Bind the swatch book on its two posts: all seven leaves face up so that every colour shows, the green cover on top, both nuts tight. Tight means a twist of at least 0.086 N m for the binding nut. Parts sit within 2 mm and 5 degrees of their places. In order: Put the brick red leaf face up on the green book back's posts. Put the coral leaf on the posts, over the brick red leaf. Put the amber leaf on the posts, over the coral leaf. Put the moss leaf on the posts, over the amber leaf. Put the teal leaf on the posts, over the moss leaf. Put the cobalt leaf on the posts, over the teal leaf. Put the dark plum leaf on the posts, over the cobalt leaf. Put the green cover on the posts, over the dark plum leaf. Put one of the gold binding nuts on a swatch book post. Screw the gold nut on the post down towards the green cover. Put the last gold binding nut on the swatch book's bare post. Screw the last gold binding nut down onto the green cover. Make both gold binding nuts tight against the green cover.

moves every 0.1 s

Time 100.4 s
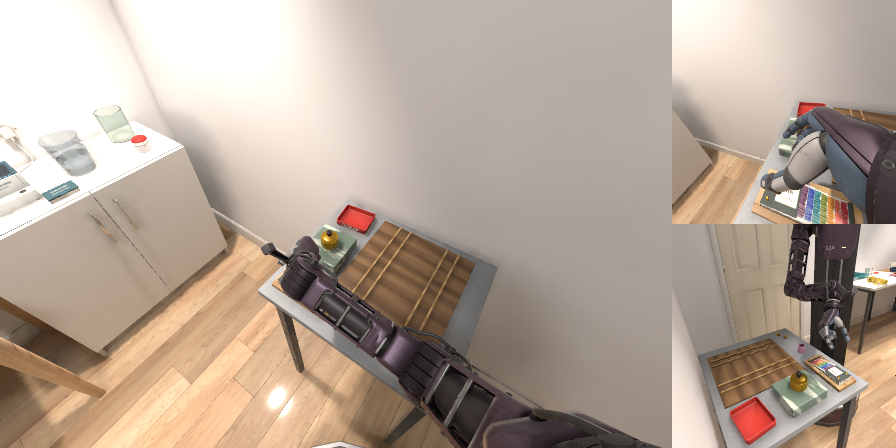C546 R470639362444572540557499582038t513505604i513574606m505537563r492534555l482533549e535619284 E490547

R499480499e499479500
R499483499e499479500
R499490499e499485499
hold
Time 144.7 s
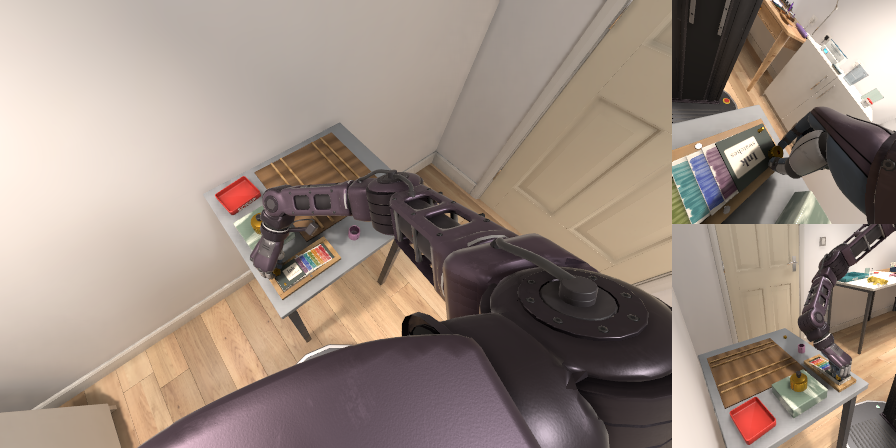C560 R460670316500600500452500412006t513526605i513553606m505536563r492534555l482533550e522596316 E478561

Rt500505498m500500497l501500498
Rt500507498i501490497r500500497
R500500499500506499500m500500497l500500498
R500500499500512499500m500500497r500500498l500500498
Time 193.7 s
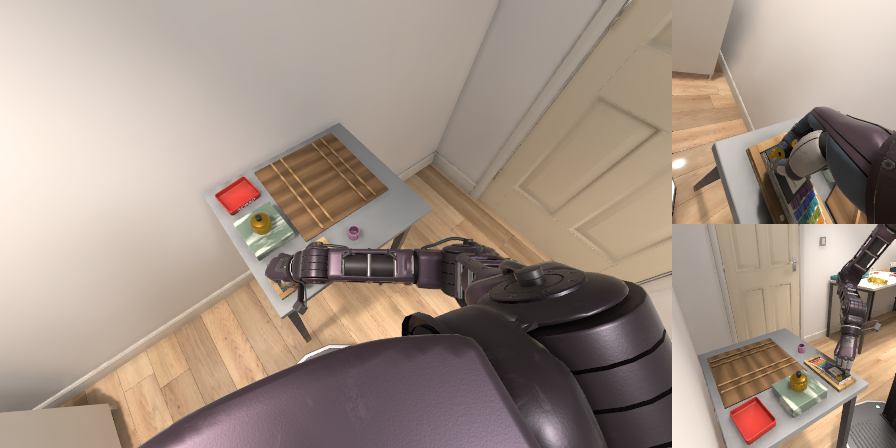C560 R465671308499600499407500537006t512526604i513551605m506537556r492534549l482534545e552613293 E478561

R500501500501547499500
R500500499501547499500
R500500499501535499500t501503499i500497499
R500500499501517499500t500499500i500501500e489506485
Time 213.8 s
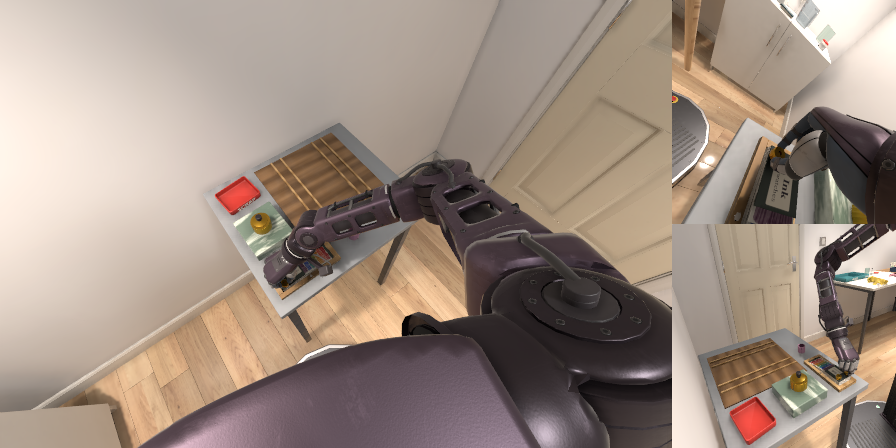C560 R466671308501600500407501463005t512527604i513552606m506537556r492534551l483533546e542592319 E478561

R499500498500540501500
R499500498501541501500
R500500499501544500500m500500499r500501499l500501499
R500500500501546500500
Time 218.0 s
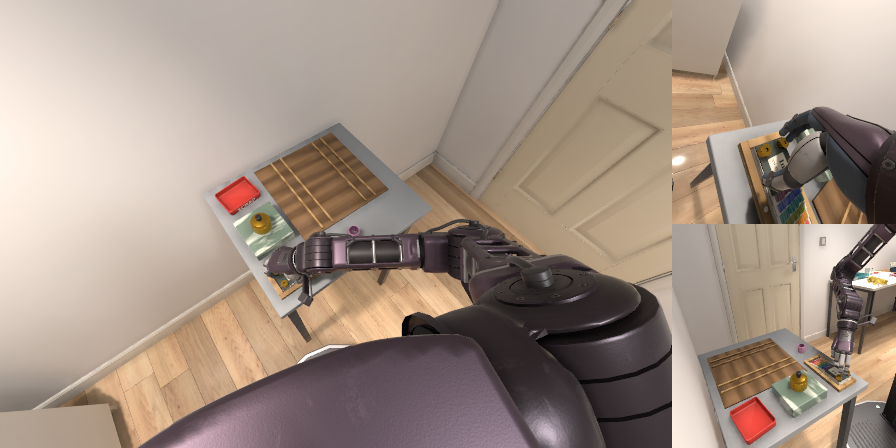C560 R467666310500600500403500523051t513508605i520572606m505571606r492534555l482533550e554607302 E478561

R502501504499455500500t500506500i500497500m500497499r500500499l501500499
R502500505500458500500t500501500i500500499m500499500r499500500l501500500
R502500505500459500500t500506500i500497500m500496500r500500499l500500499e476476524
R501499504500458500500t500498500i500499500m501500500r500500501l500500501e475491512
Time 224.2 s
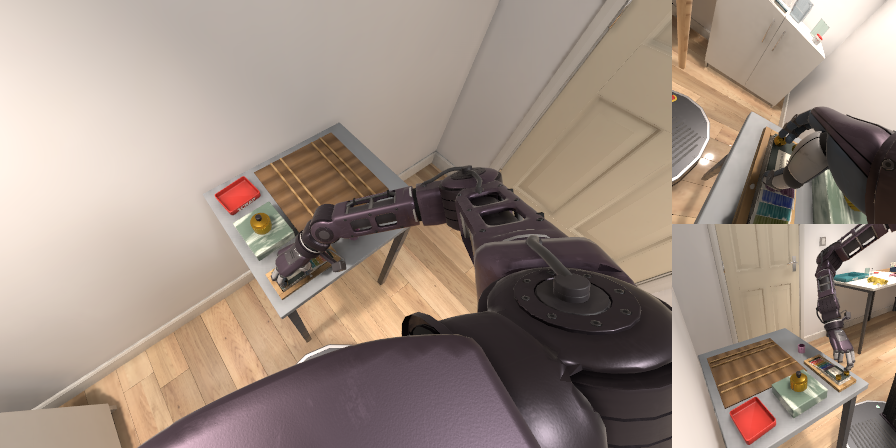C560 R473668312501600501411501455049t513509605i520570605m505570605r492534556l482533550e551593316 E478561

R491499511499451500500
R490498508499452501500
R492498503499470501500
R497499500500489500500
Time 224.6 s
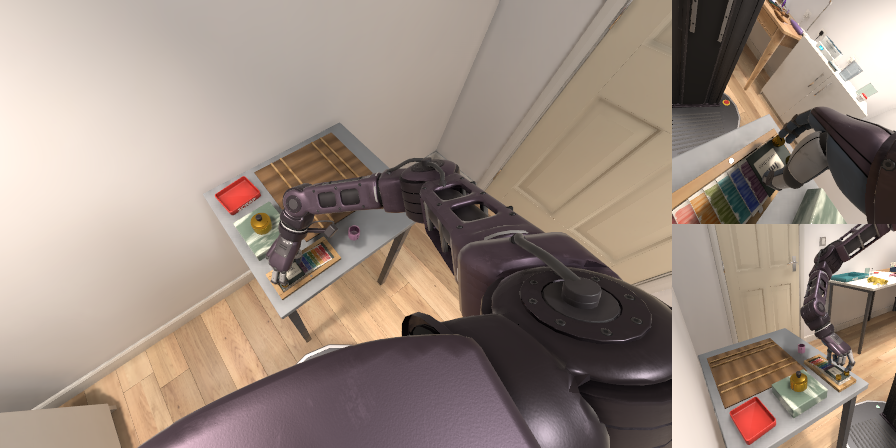C560 R470667315500600500447500415049t513509605i520570605m505570605r492534556l482533550e536592319 E478561

hold
hold
hold
hold
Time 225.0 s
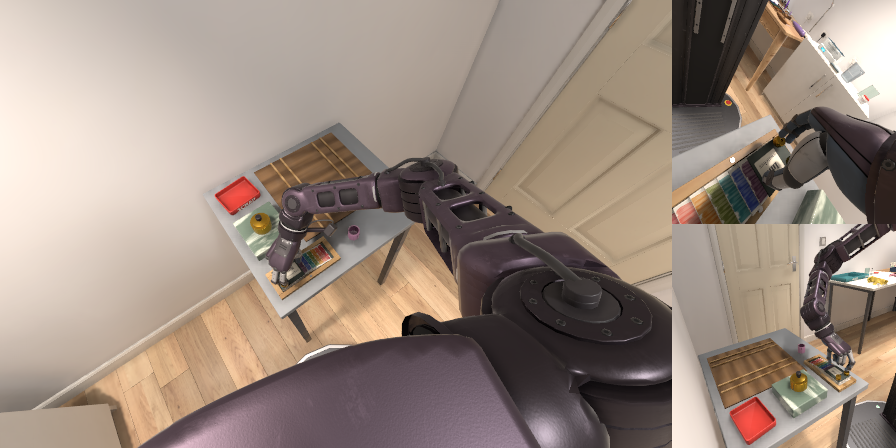C560 R470667315500600500447500415049t513509605i520570605m505570605r492534556l482533550e535592319 E478561

R499503500
R499507500
R499510500
R499511500
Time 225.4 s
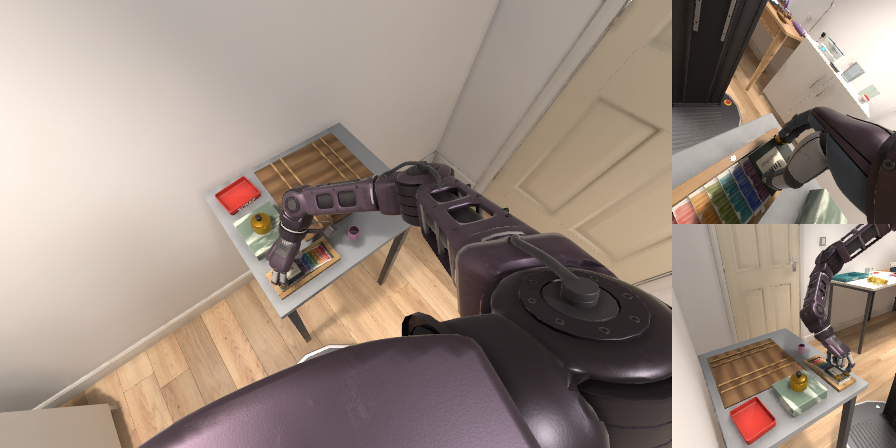C560 R469669315500600499447499415048t513509605i520570605m506569605r492534556l482533550e534594319 E478561

R499514500
R500516500501503499500
R503517498502515498500
R506516497503527498500m499503502
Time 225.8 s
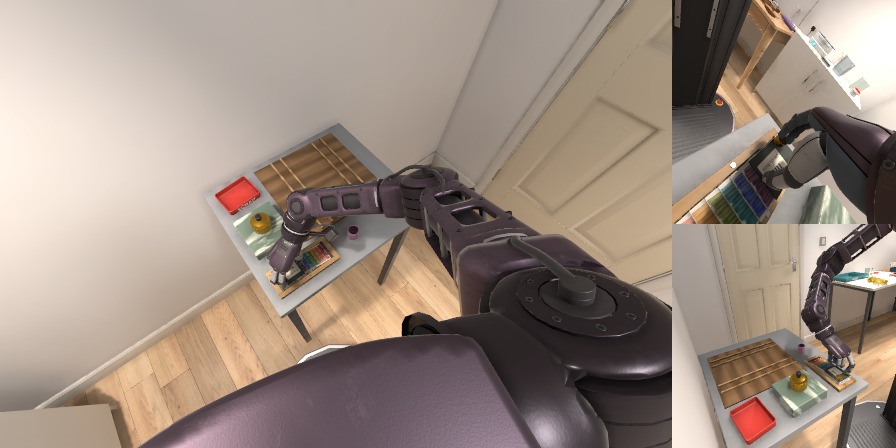C560 R469670315498600498436497423046t513509605i520567604m506567604r492534556l482533550e535595319 E478561

R507517496503534497500i499502501e530502496
R507517495503536497500m499504502
R507517494502536497500
R506517493501535496500m498505503
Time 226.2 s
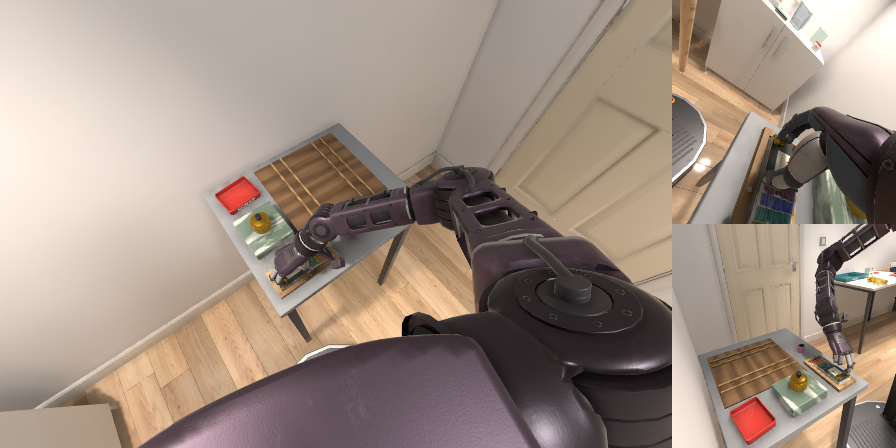C560 R471669313497600499409497459046t513509605i520566604m506568604r492534556l482533550e548594318 E478561

R504516492501534496500i499504502
R504516491501535496500
R503516491500535495500i500507502
R502516491500535495500i500509502m499506503
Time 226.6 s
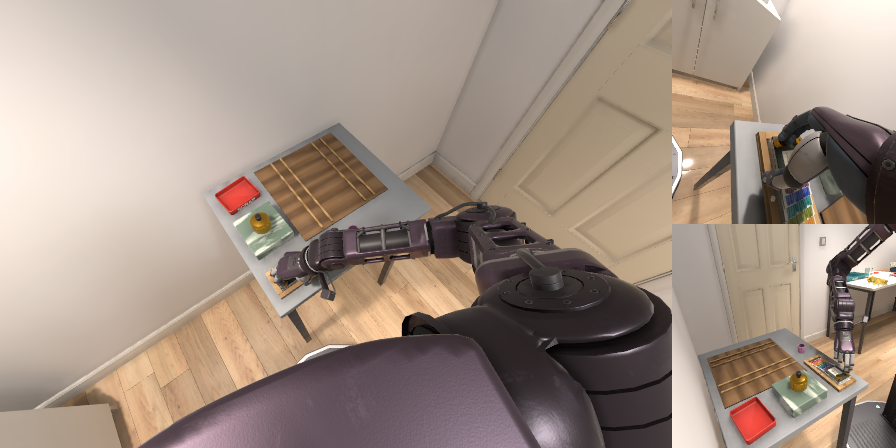C560 R471669308496600500401496514045t513509605i519564604m505568604r492534556l482533550e557603306 E478561

R500517491500536495500i501510502m500506503
R499517491499536495500i501512502m500506503
R498517492498536495500i502515501
R497517492498536495500i502516501
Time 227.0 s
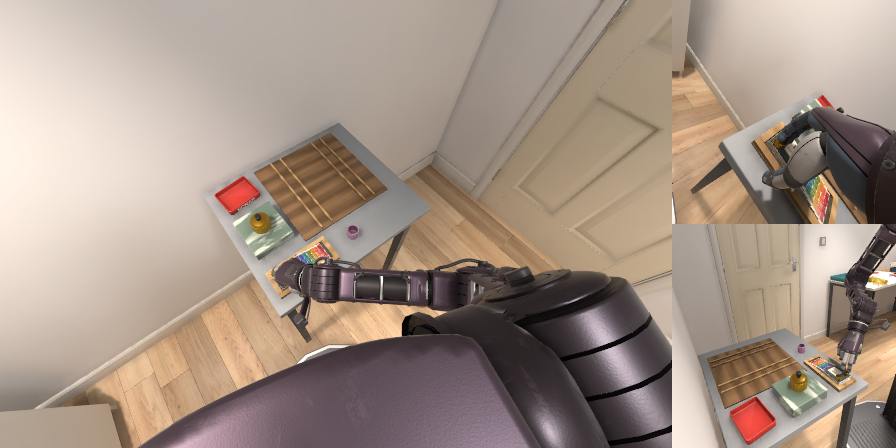C560 R470669306496600501418496557045t513509605i518564605m505570605r492534556l482533550e557616286 E478561

R495517493498535495500i503516501m500505503
R495517494497533495500i503517500
R497517496496521496500m500502502
R499517499496508496500
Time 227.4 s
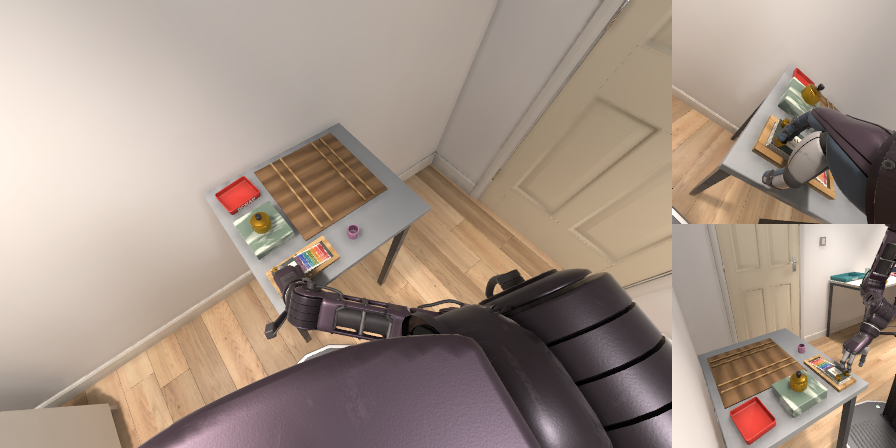C560 R468669304497600503450495586048t513509605i518564606m506574606r492534556l482533550e548624271 E478561

Ri504519499m499499502
Ri505520499m499498502
R500517500i505522499m499497502
Ri505523498
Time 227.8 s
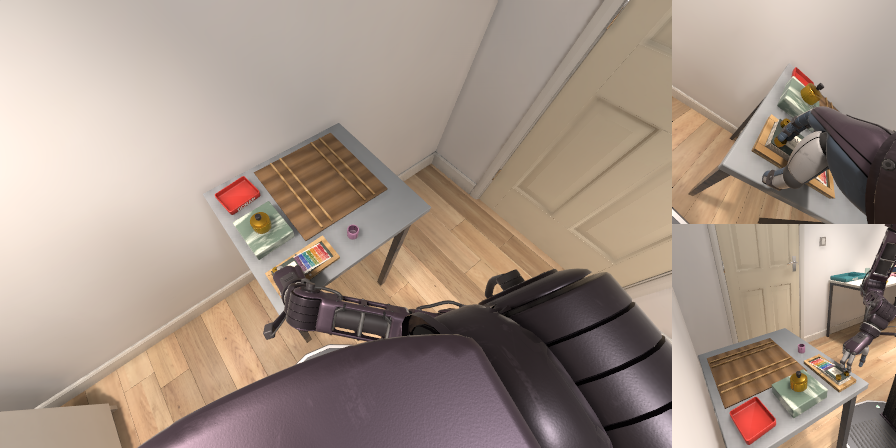C560 R468669304497600504450495586048t513509605i519564605m506574606r492534556l482533550e547624270 E478561

R500511500m498496502
R500503500i506524498m498495502
R500498500i501503499m498494502
R501495499i497490502m499495501
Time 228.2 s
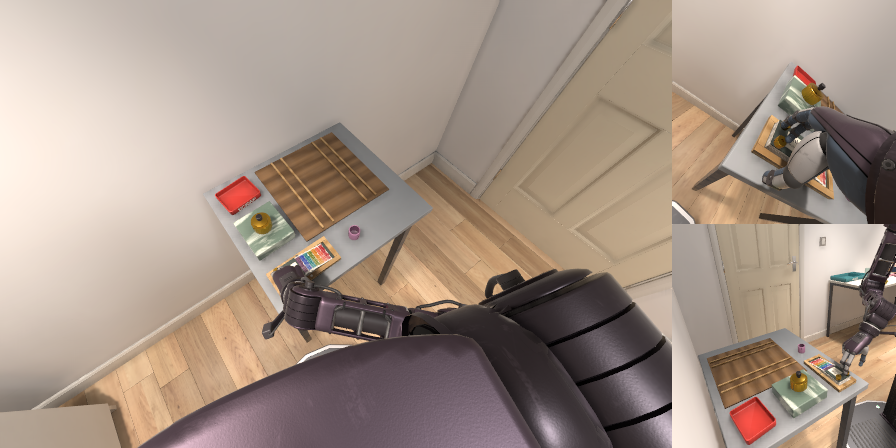C560 R469668302499600501450499586056t513509605i523584604m504570607r492534556l482533550e549624268 E478561

R502495499i496487502
Ri497489501m501500499
Ri499493500m501501498
hold
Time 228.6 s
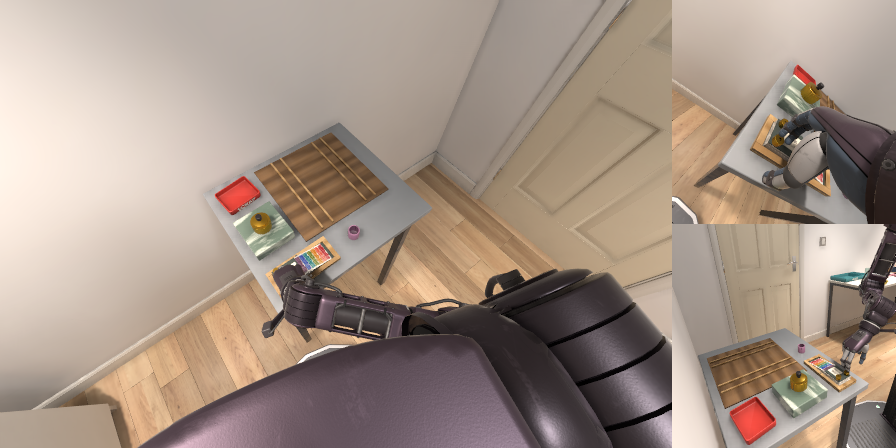C560 R469667302500600500450500586048t513509605i520571606m505569606r492534556l482533550e548624269 E478561

Rm500501499
R498501504500498500500m500501500
R496500509500494500500
R496500512500485500500
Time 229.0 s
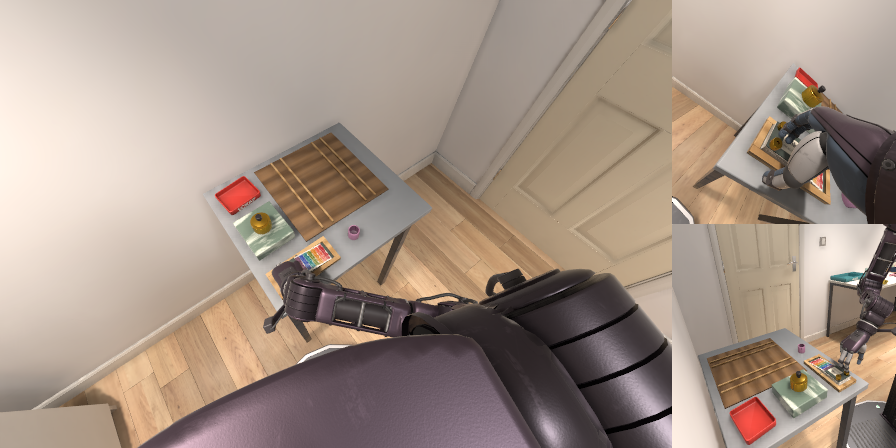C560 R469667304500600500446500584048t513509605i520570606m505569605r492534556l482533550e548623272 E478561

R496501512500475500500
R496501512500464500500e515479546
R496500512500456500500e514471557
R496500511499452500500
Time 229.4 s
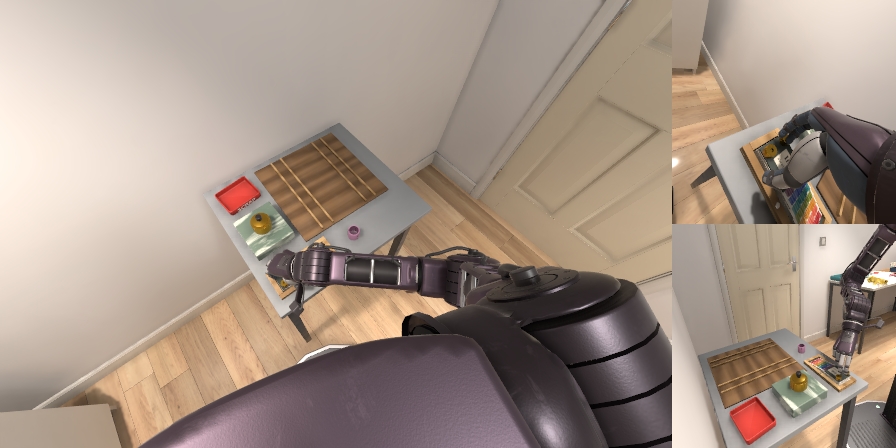C560 R467667309500600500412500548048t513509605i520570606m505570605r492534556l482533550e554615290 E478561

R496500511499451500500
R497500512499452500500
R497500512499454500500
R497499513500454500500
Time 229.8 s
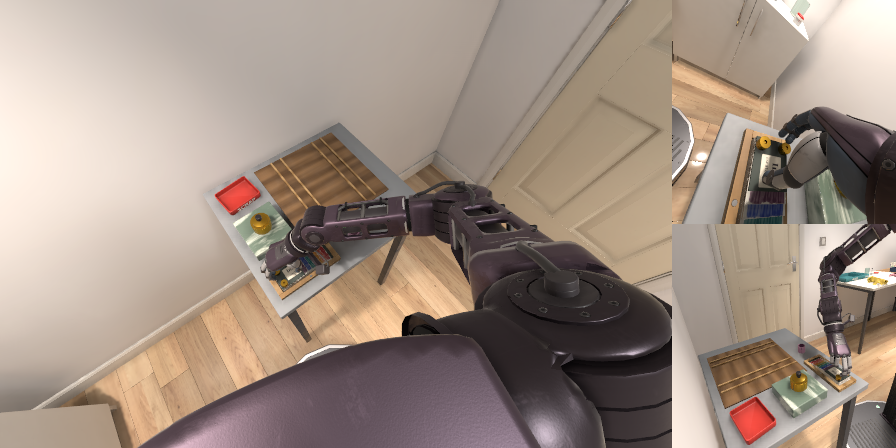C560 R466667315501600501404501471048t513509605i520570606m505570605r492534556l482533550e549599312 E478561

R496499512500454500500
R495499511499457500500
R495499510499462501500
R496499509499471501500
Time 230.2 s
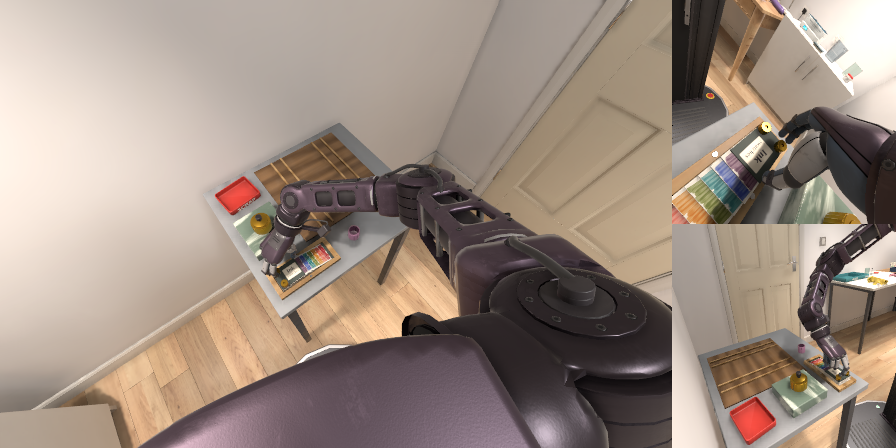C560 R465667319500600500432501426048t513509605i520570606m505570605r492534556l482533550e534595318 E478561

R496499509500481500500
R497499507501490500500
hold
hold
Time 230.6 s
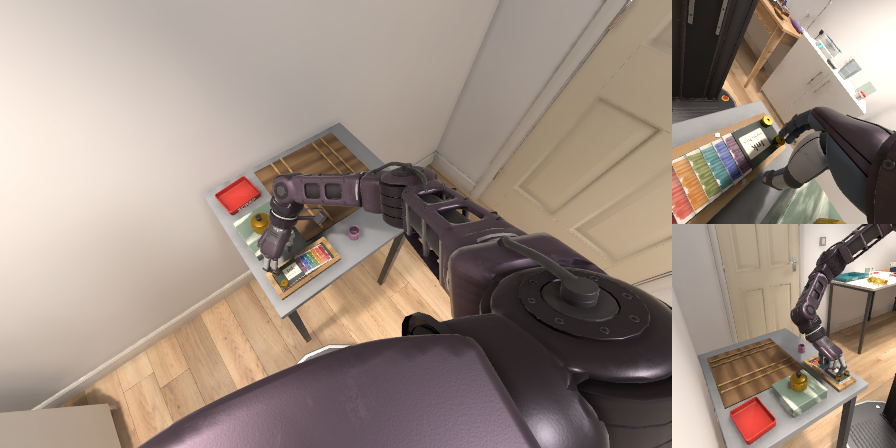C560 R464667322500600500447500415048t513509605i520570606m505570605r492534556l482533550e527594318 E478561

hold
hold
hold
R500500498
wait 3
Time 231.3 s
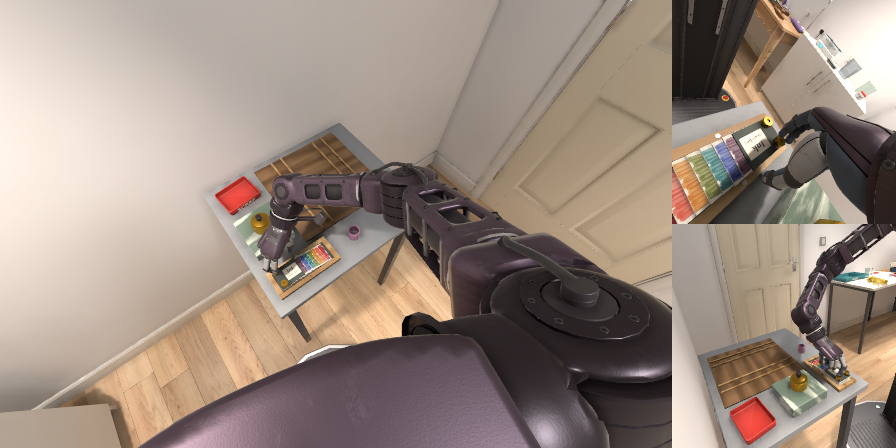C560 R464667322500600501447500415048t513509605i520570606m505570605r492534556l482533550e527594318 E478561

R499503500
R499507501
R499510500
R499511499
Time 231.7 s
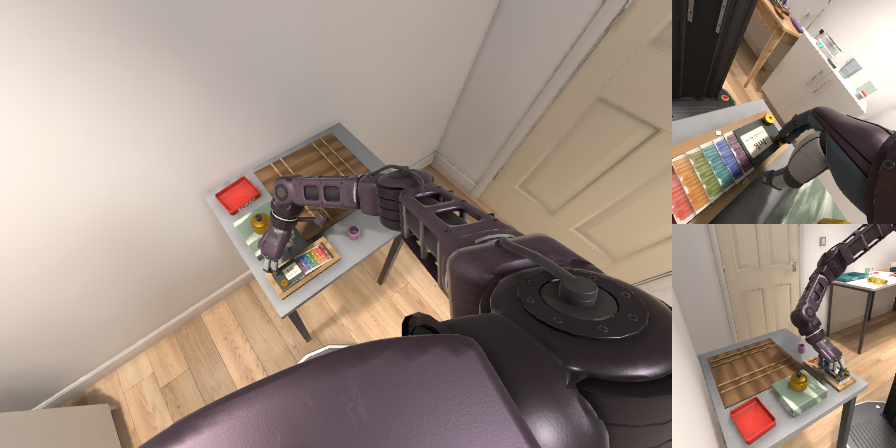C560 R464669323499600500447500415048t513509605i520570605m505569605r492534556l482533550e526595317 E478561

R500514499
R500516500501503499500
R503517498501515498500m500503501
R506516496502527497500
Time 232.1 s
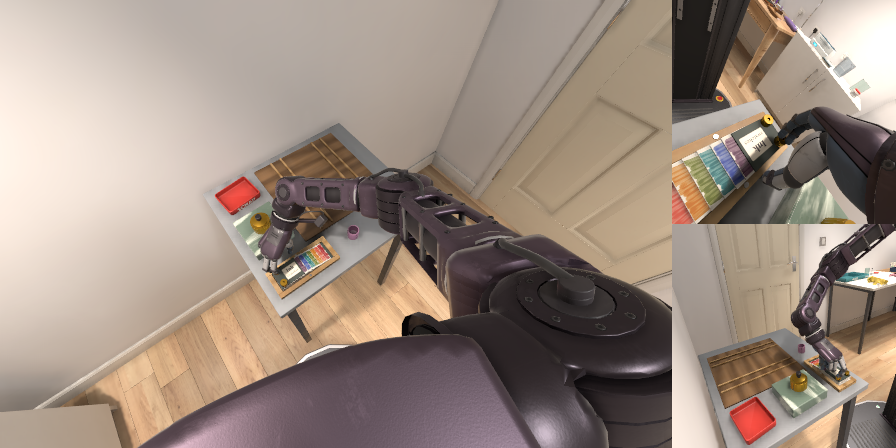C560 R463669323498600498440497420046t513509605i521568604m506567604r492534556l482533550e527597318 E478561

R508516495503534497500m500505502
R507517494503535497500i499503501
R506517493502535497500m499506502e529502495
R506517492502535496500e524502495
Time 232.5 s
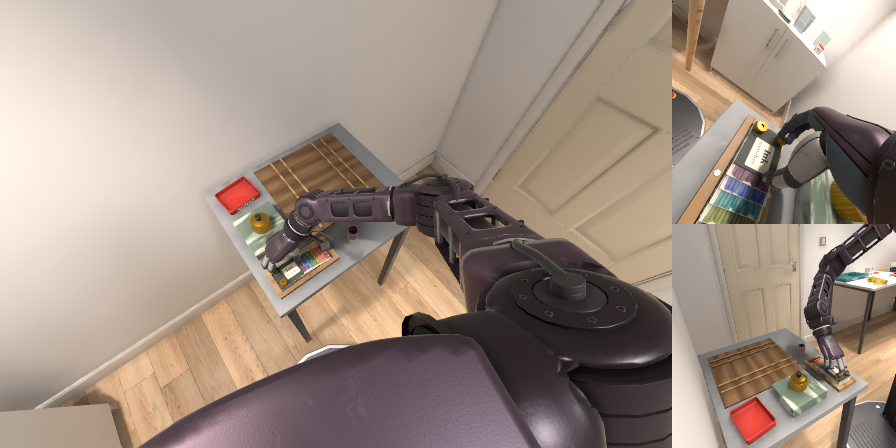C560 R465669320497600499409497458046t513509605i520568604m506567604r492534556l482533550e542597316 E478561

R504517491501535496500m499507503e521510488
R503517490500535496500e518522476
R502516490500535496500i499504502m500508503
R501516490500535495500m500510503
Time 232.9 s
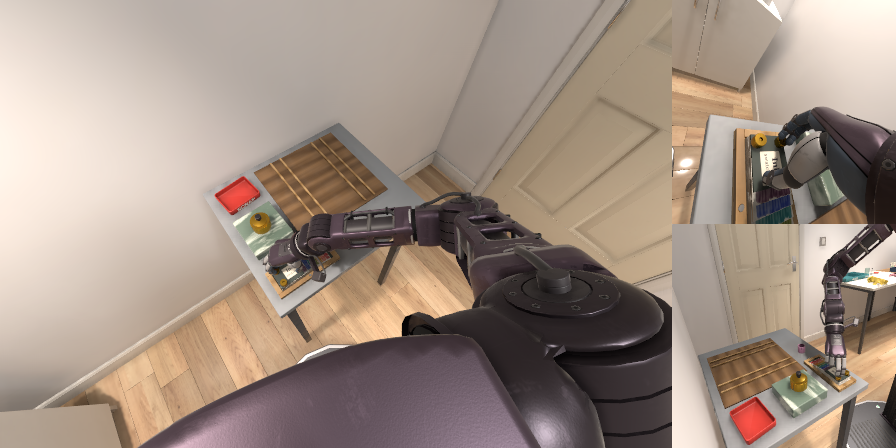C560 R465669316496600500400496509045t513509605i519567604m505566604r492534556l482533550e551604308 E478561

R500516491500535495500i500506502m501511503
R498516491499535495500i500507502m501511503
R497517492498535495500i500508501m501512503
R496517492498535495500m501512502
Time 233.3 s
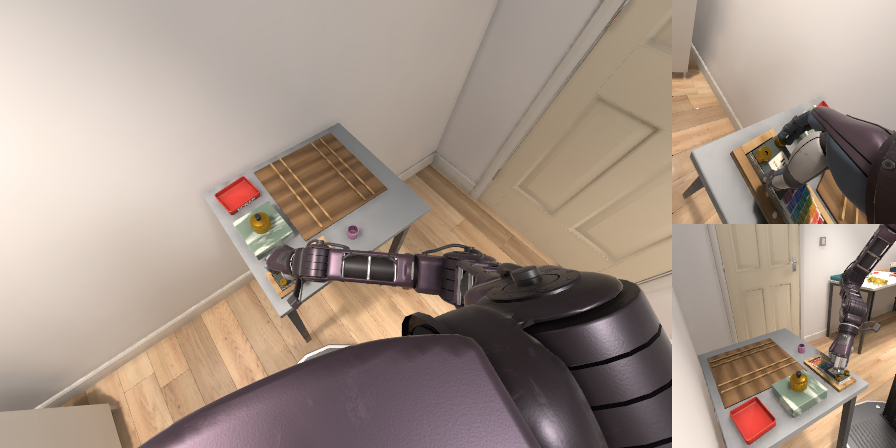C560 R464669314496600501414496551046t513509605i519567606m505567605r492534556l482533550e550617290 E478561

R495517493498535495500i501508500
R494517494497533496500i501508500m502512502
R496517497496521496500i501508500
R499516499
